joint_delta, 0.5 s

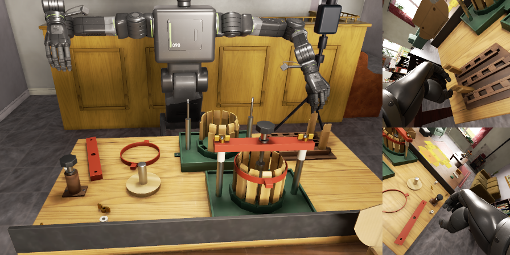R joints 69 87 -46 106 93 -76 5, 410 -434 378, 0 0 -100, 97 25 0, 30, tips 15 24 124, 21 69 125, 4 69 125, -12 70 122, -28 72 109. L joints 113 102 -125 114 53 -52 28, 360 529 174, -2 20 -98, -99 -10 0, 20, tips 15 -29 125, 24 -64 126, 6 -64 126, -10 -40 66, -21 -39 59. Torso joints 377. Base. Camera 1473 -76 674, -88 7 -46, 7 100 0

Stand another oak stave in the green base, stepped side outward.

R501499501500500498500501t500500500i500499500l500500500 L440490520481490548507501t500500500m500501500r500500500l500499500 B500500500
